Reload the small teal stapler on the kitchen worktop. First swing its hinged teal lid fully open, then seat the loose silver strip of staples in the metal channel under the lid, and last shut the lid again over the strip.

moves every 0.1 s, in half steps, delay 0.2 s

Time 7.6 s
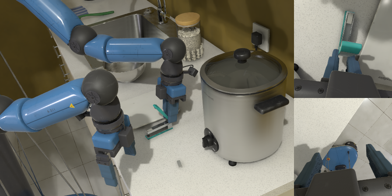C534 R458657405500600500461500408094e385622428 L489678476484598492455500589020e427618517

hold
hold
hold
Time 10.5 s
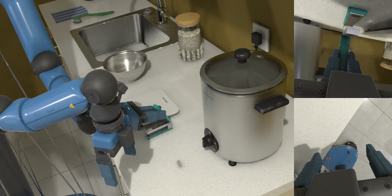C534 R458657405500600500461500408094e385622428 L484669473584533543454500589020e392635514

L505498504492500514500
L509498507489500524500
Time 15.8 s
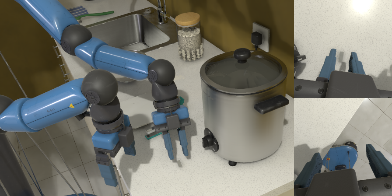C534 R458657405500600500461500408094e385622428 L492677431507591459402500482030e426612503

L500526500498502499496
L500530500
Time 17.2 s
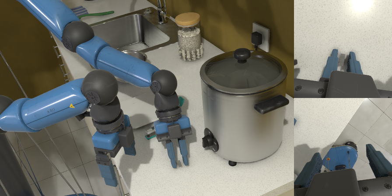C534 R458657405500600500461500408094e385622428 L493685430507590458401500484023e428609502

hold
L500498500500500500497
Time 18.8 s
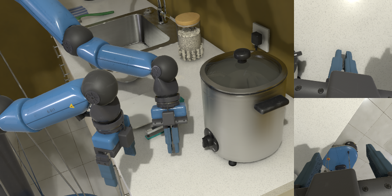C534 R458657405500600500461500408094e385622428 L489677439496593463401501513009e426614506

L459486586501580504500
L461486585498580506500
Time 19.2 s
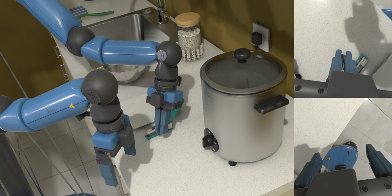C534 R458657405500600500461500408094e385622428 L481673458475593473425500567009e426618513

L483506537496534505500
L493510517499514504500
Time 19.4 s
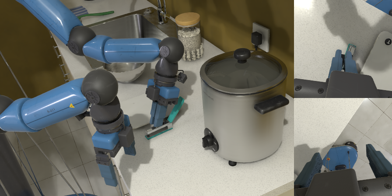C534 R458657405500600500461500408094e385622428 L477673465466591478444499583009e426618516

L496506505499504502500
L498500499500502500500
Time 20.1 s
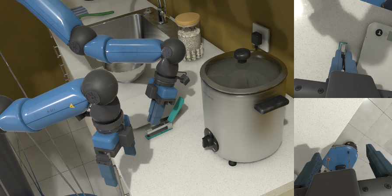C534 R458657405500600500461500408094e385622428 L475674469462590481454500589009e427618517

L500508500
L500512500500502500500
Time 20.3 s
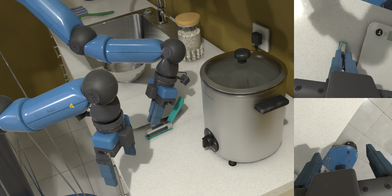C534 R458657405500600500461500408094e385622428 L475674469462590481454500589009e427618517

L500514500
L500510500
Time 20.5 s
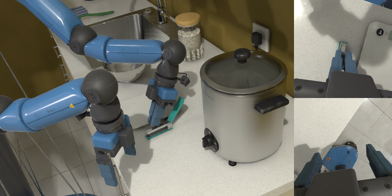C534 R458657405500600500461500408094e385622428 L475676469462590481454500589009e427618517

L500506500
hold
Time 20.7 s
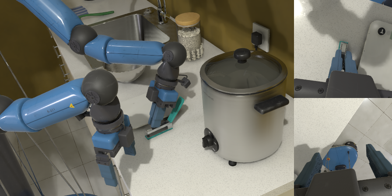C534 R458657405500600500461500408094e385622428 L476677469462590481455500589009e427618517

hold
L500500500501500498507
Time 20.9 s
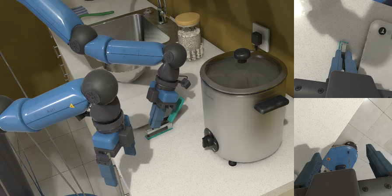C534 R458657405500600500461500408094e385622428 L476678469462590481455500589009e427618516

hold
hold
hold
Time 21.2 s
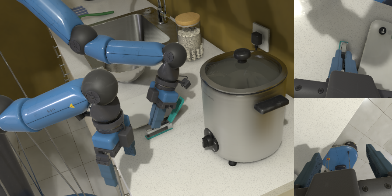C534 R458657405500600500461500408094e385622428 L476678469462591481455500589009e427618516

hold
hold
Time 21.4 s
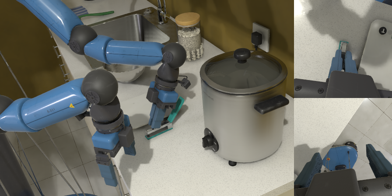C534 R458657405500600500461500408094e385622428 L476678469463591481455500589009e427618516

L499498502
L499490502
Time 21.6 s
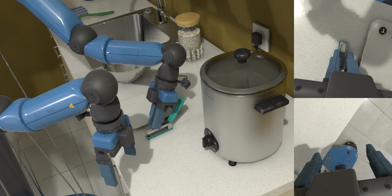C534 R458657405500600500461500408094e385622428 L476678469463591481455500589016e427618516

L499482502499494502500
L503476511499478504500
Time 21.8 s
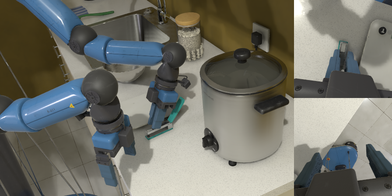C534 R458657405500600500461500408094e385622428 L476677469463591481455500589016e427618517

L508476523498460508504
L509484536496440513500
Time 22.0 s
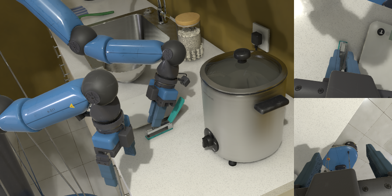C534 R458657405500600500461500408094e385622428 L476675469463590480451499587016e427618517

L508490544496426520507
L507494548495422526500
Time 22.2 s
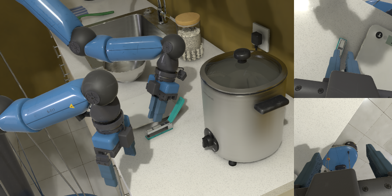C534 R458657405500600500461500408094e385622428 L477673472464589472436498577016e426621520

L510496546494422529509
L515496544493424533500
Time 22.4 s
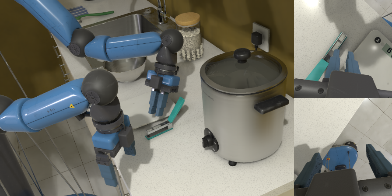C534 R458657405500600500461500408094e385622428 L478672477467586460417493555022e423624526

L520496539492426537503
L529496529489428540500
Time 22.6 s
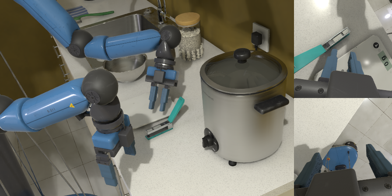C534 R458657405500600500461500408094e385622428 L479672483471581449405484528026e420628531

L536496519487432544503
L540498507487438546500
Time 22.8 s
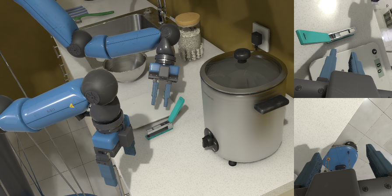C534 R458657405500600500461500408094e385622428 L482671486475575438405470502029e418629536

L539498494486446544500
L529500487489462532500
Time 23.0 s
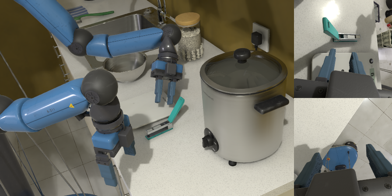C534 R458657405500600500461500408094e385622428 L486671488480568429413454481032e418629539

L518500488495480517500
L506500493498492506500
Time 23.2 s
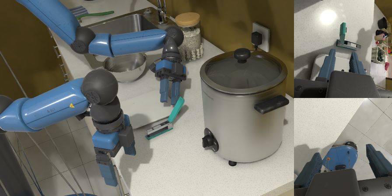C534 R458657405500600500461500408094e385622428 L490671487484561422427440468032e420628540

L501498498
L498498499500500500500
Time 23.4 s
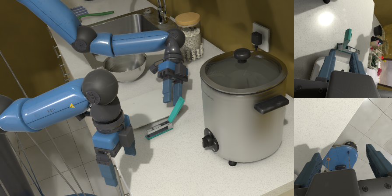C534 R458657405500600500461500408094e385622428 L492671486485559421432436465032e421628540

hold
L500500500500500500497
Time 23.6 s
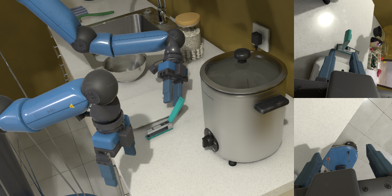C534 R458657405500600500461500408094e385622428 L492671486485559420432436465032e421628540

L502500494500500500497
L504500487
L508502479
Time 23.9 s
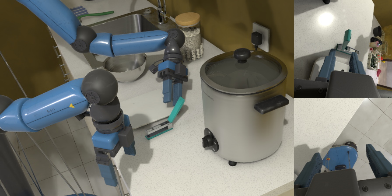C534 R458657405500600500461500408094e385622428 L492671486485559420432436465032e421628540

L510502472
L511502470
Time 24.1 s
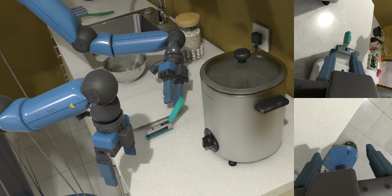C534 R458657405500600500461500408094e385622428 L492671484485559420432435465029e422627540

L510504474
L508502479
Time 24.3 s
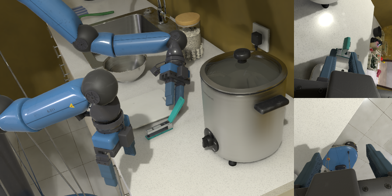C534 R458657405500600500461500408094e385622428 L493671481485559420432436465029e424626538

L504502487
L502500494
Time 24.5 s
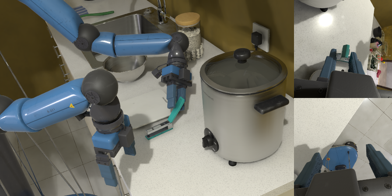C534 R458657405500600500461500408094e385622428 L495672478485559420432436465029e425625537

hold
L500498500500500500471
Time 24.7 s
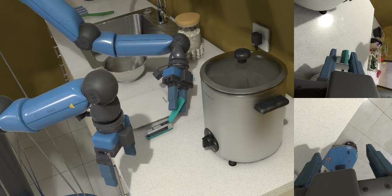C534 R458657405500600500461500408094e385622428 L495672477485559420432436465029e426624536

hold
hold
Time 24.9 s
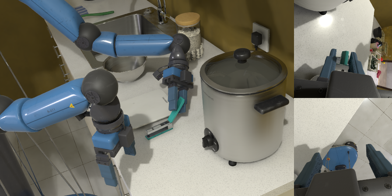C534 R458657405500600500461500408094e385622428 L495672476485559420432436465029e426624536

hold
hold
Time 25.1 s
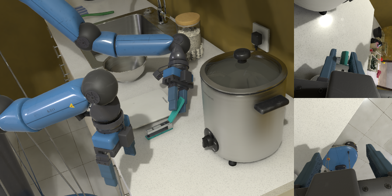C534 R458657405500600500461500408094e385622428 L495672476485559420432436465026e426624536

hold
L499500502501500498500
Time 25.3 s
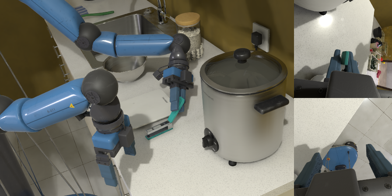C534 R458657405500600500461500408094e385622428 L495672476485559420432436465013e426624536

L498498499502500492500
L496496499506500485500
L493496496513500477500
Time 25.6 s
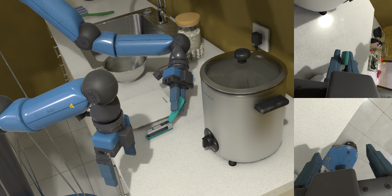C534 R458657405500600500461500408094e385622428 L495672476485559421432436465013e426624536

L489494495516500471500
L489494495515500469500
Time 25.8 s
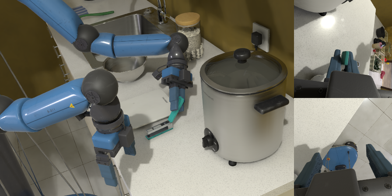C534 R458657405500600500461500408094e385622428 L495671476489561422428440464013e424626536

L489494495516500467500
L490496493518500468500
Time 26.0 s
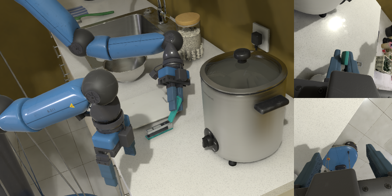C534 R458657405500600500461500408094e385621428 L494671476496567426423451460013e418629535

L490496493518500468500
L489498495516500467500
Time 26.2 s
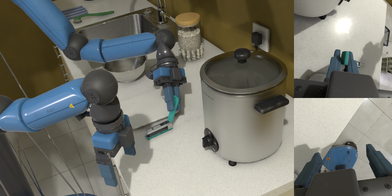C534 R458657405500600500461500408094e385622428 L493670475504571430417463458013e413632535

L489498495516500467500
L489500495517500469500
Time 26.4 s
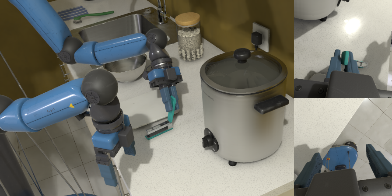C534 R458657405500600500461500408094e385621428 L492669475513575435413477456013e408635535

L490502493517500469500
L488502492515500469500
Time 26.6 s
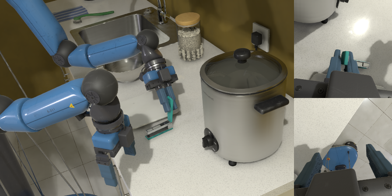C534 R458657405500600500461500408094e385621428 L491669474523576439411491455013e402637535

L487502494516500467500
L487504494518500468500
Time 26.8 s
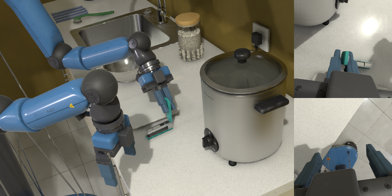C534 R458657405500600500461500408094e385621428 L489669474532577444411504454013e397638535

L490506493517500469500
L490506493517500469500
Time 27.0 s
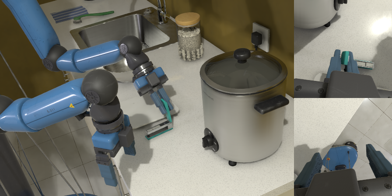C534 R458657405500600500461500408094e385622428 L488669473542575449413518455013e392640536

L489506495517500469500
L489508495517500469500
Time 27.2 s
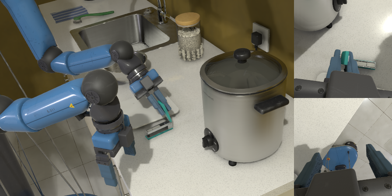C534 R458657405500600500461500408094e385621428 L487669472551573454416532457013e388641536

L490508493515502469500
L491506493513502475500
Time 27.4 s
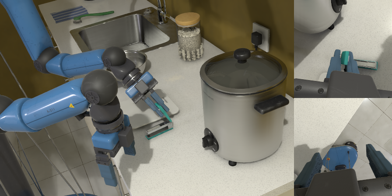C534 R458657405500600500461500408094e385622428 L486669472560569459420545459013e383642538

L493506496509500482500
L496504499505500491500
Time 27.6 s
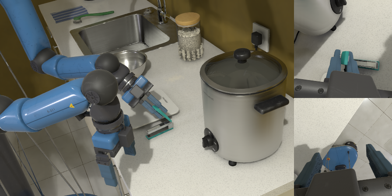C534 R458657405500600500461500408094e385622428 L485670471568563462427557463013e380642539

L498502499
hold
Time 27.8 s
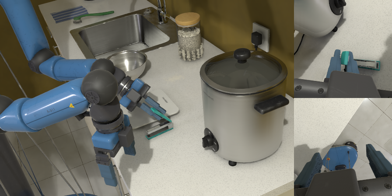C534 R458657405500600500461500408094e385622428 L484670471572559465431563465013e378642540

hold
L500502500500500500521
